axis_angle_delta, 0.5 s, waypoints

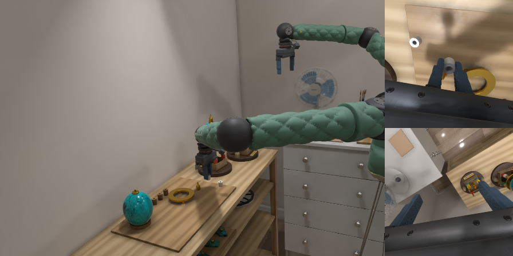R 727 -143 1329, 0 0 -100, 0 100 0, 110. L 751 477 923, -1 0 -100, -16 99 0, 21. Base. Camera -373 1497 1644, 73 -62 -30, -67 -74 -9

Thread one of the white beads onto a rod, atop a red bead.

right position: 0.0 0.1 0.0
left position: 3.0 -11.0 6.1; rotation: -0.81 0.53 -0.25 0.2; gripper: 1.5
base: 0.0 0.0 0.0
